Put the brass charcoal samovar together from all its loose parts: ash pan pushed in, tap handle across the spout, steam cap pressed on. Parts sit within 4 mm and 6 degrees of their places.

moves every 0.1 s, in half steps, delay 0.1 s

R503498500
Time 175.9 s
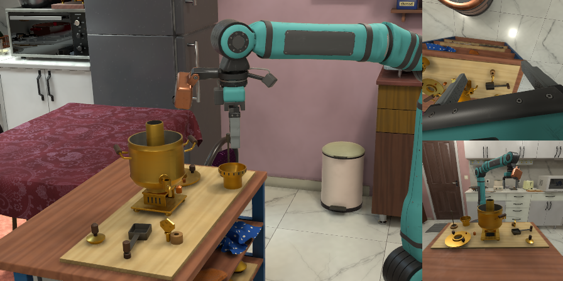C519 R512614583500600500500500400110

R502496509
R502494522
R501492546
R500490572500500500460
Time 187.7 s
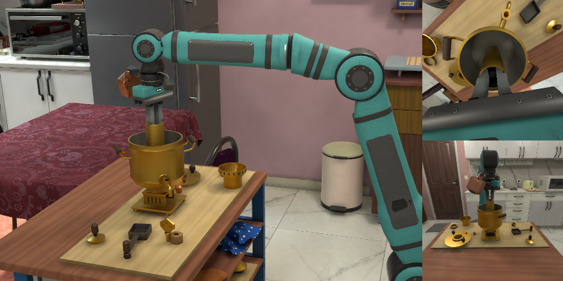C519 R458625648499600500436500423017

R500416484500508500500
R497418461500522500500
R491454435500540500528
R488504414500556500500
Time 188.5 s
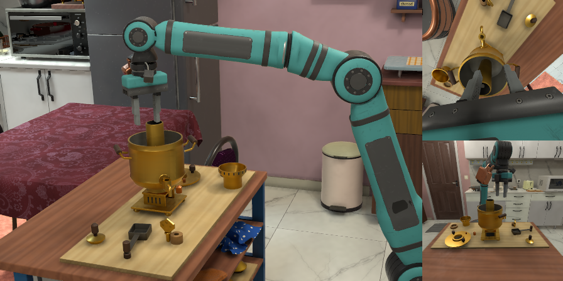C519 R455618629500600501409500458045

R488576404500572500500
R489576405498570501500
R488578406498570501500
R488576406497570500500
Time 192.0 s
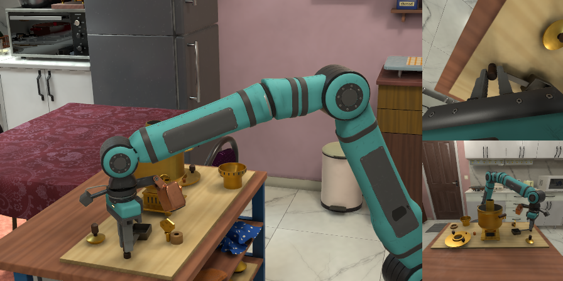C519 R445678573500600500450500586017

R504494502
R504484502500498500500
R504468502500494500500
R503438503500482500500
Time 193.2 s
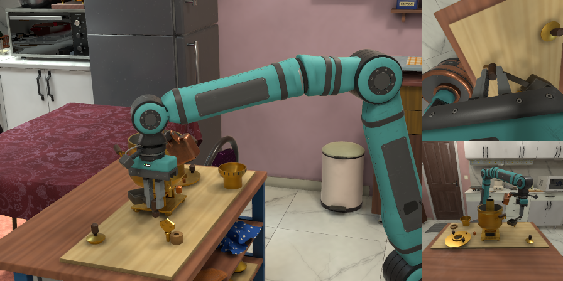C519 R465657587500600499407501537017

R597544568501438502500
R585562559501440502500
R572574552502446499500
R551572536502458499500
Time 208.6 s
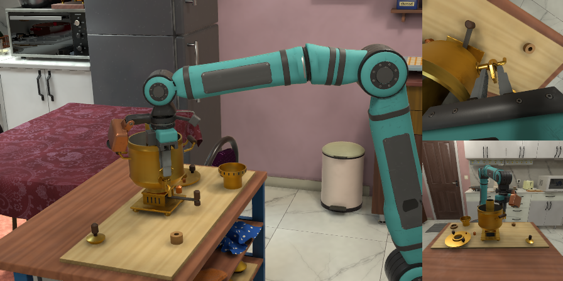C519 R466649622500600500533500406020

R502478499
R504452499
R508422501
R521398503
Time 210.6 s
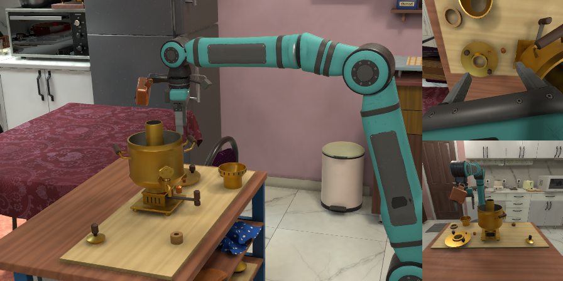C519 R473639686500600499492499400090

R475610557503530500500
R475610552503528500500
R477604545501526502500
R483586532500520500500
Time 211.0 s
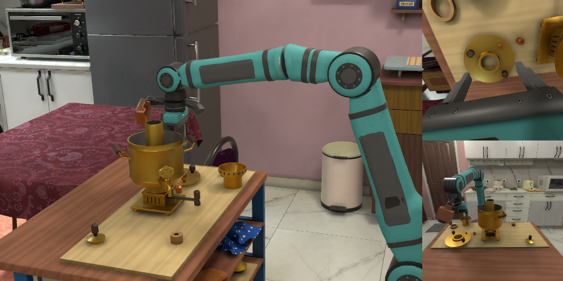C519 R468660697500600500474500404090

R490562519500512500500
R496536508
R501512502501502502500
hold
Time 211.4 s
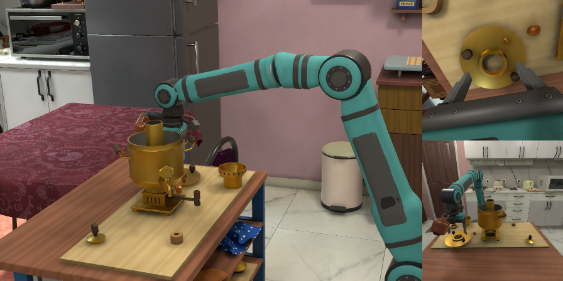C519 R466672701500600499466499406090

R502496499
hold
hold
hold
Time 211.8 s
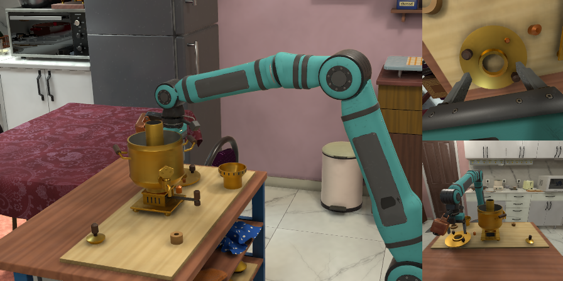C519 R466672701500600500466500406090

hold
R502496496
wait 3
R503504497
R502514496
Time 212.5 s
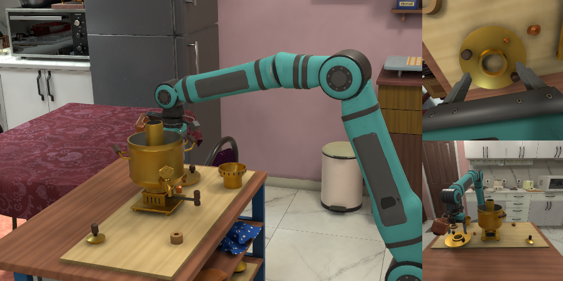C519 R466672701500600500466500406090

R502530496
R500540497
R502538499
R503526497
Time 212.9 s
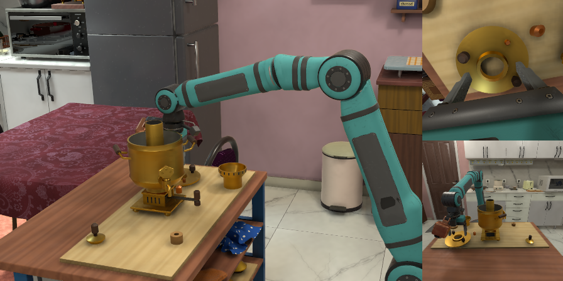C519 R466677700500600500466500406090

R503514497
hold
hold
R502498499501500502460
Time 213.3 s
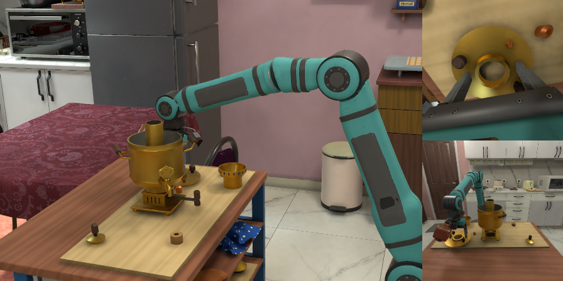C519 R466681700500600500466500406090

R502496499501500502460
R502496499500500500460
R502496499500500500460
R502496499500500500490
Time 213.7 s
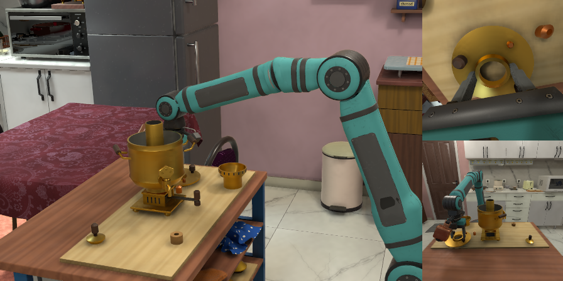C519 R466681700500600500466500406067

R502484499500500500490
R500468497500498500490
R501438494500494500500
R501412489500490500500
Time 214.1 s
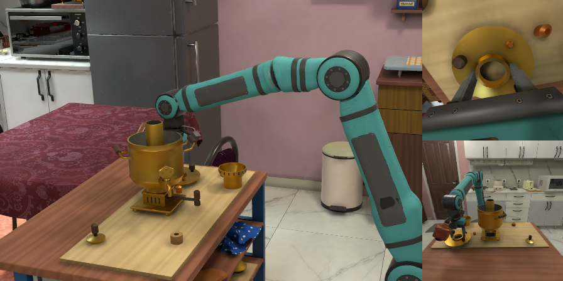C519 R466679700500600500466500406067

R500390484500484500500
R498378481500480500500
R498374478500478500500
R498374476500476500500
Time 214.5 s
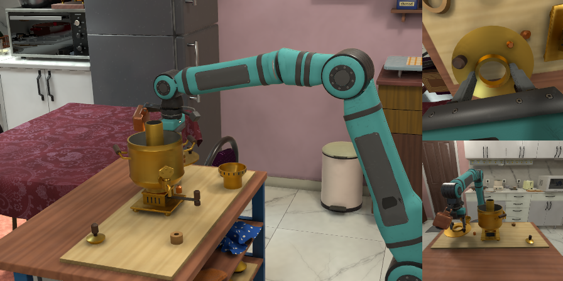C519 R466661698500600500475500403067

R497374471500474500500
R496374467500474500500
R497378461500474500500
R496380454500472500500
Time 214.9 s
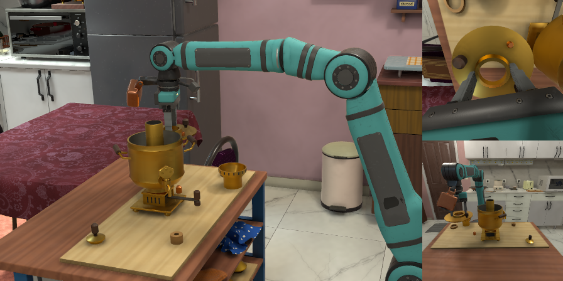C519 R465638693500600500491500400067

R494388443500470500500
R490398428500470500500
R487424409500470500500
R483452392500470500500
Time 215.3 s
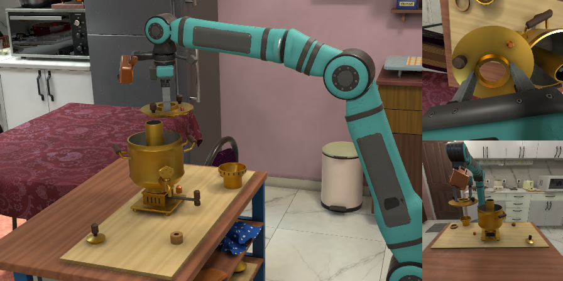C519 R463617684500600500510500401067

R482478380500472500500
R482490378498476501500
R484500383498478501500
R487506396498480501500
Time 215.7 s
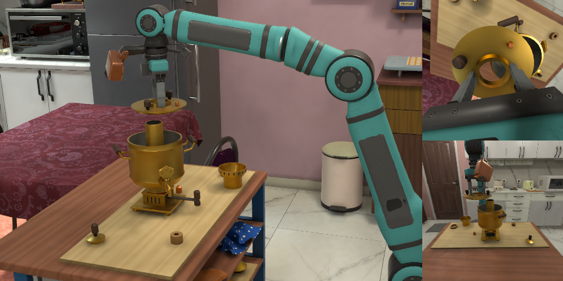C519 R459611663500600501528501404067

R491516430500486500500
R498522463
R501516489
hold
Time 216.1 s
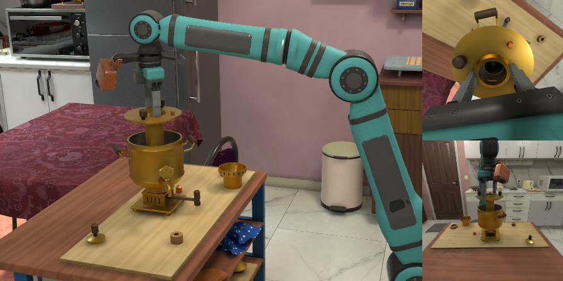C519 R457614648500600501537501407067

R502498499
hold
R502498499
hold
hold
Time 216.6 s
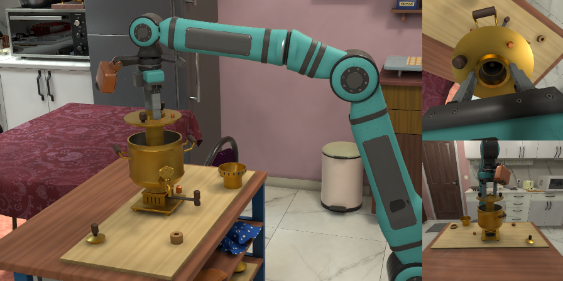C519 R457615648500600500537500407067

R503498500
R501498502
hold
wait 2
R504504499
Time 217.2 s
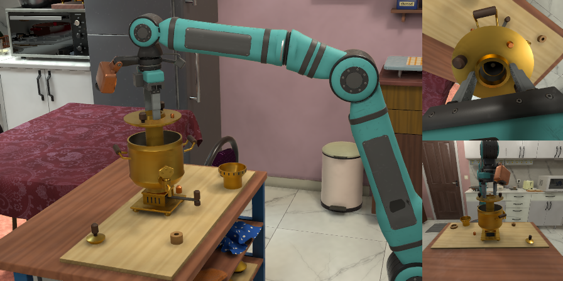C519 R457616648500600500537500407067

R506514498
R506526498
R504534499
R502544499
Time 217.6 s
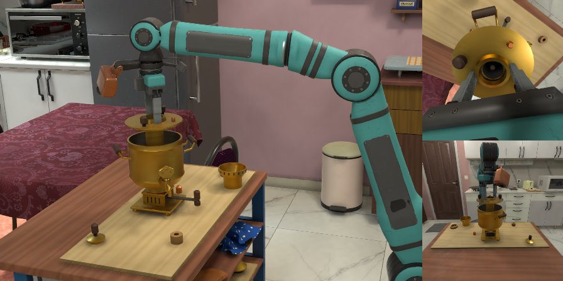C519 R457619648500600500537500407067

R502548499
R502542499
R503528500
R503518500
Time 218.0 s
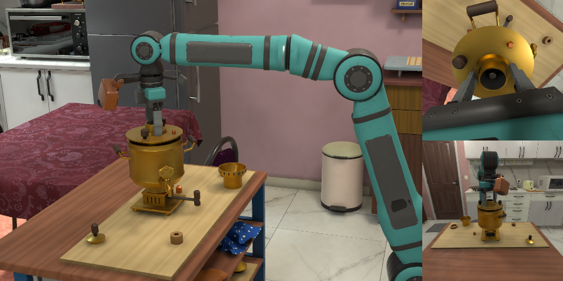C519 R457627648500600500537500407067

R503512497
R503508497
hold
hold
R502498499
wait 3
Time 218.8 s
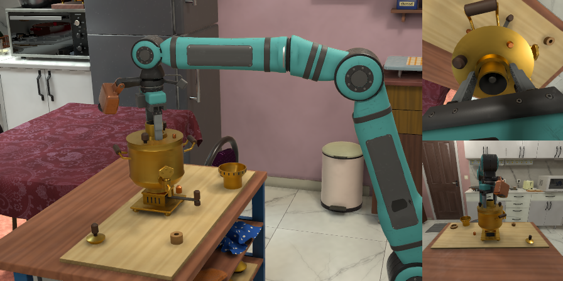C519 R457630648500600500537500407067

hold
R501498502501502502490
R503496500501500502490
R502496499501500502490
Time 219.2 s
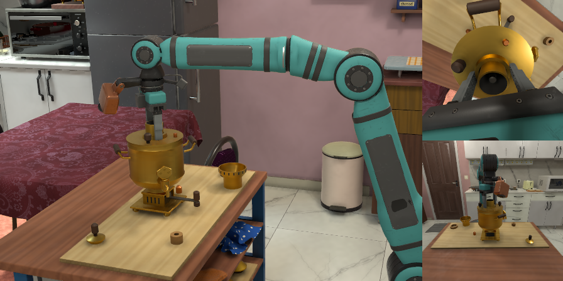C519 R458630648500600499537499407066

R502496499501500502518
R502498499
R502498499500500500500
R502492499
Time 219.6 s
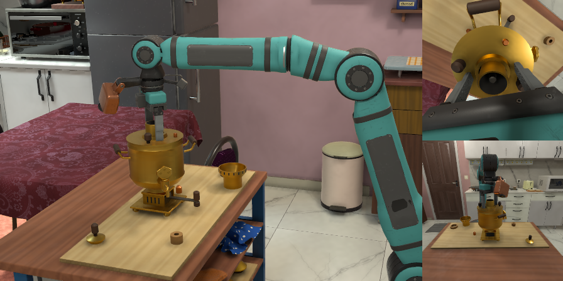C519 R457630648500600500537500407084

R502482499
R503458500
R503428500
R516414513500504503500
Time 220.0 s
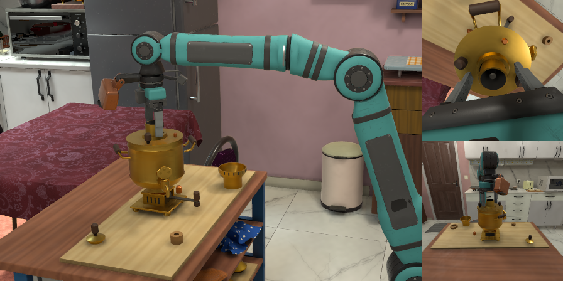C519 R457626648500600500537500407084

R538420531498508510460
R563444554496512517460
R580472569494514521460
R584502576493516524479
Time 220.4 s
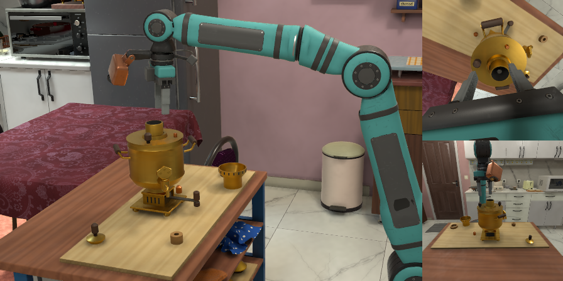C519 R465613655493600498532501405052

R584524576493518526500
R578542573494520528500
R574556568494520528500
R565574560496518527500
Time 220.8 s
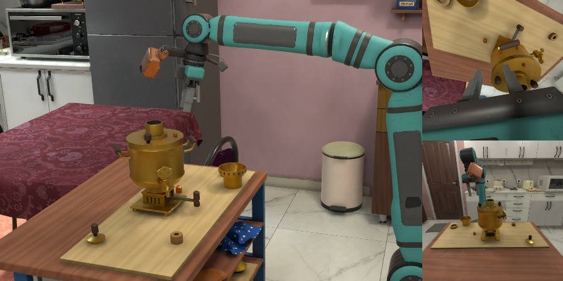C519 R480618669476597496521501402042

R556586552498518525500
R546598543498518525500
R535604533498520525500
R519610520499520527500
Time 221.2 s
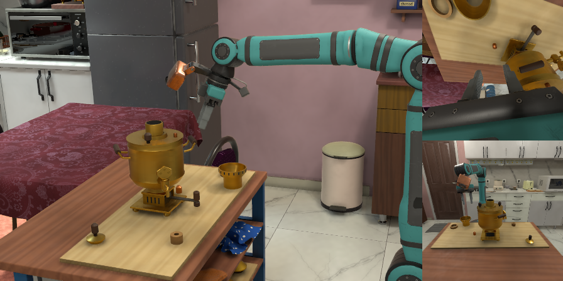C519 R489635679460591497509500400042

R502612506500520528500
R481610487500520528500
R463604471500520528500
R450592461502518524500
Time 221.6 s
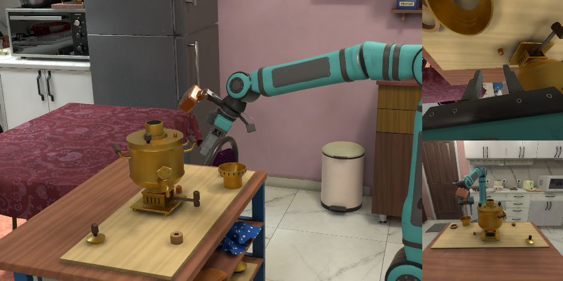C519 R489656679444583502496500400042

R444580461502514522500
R452562470503510516500
R466542481500506510500
R482522491
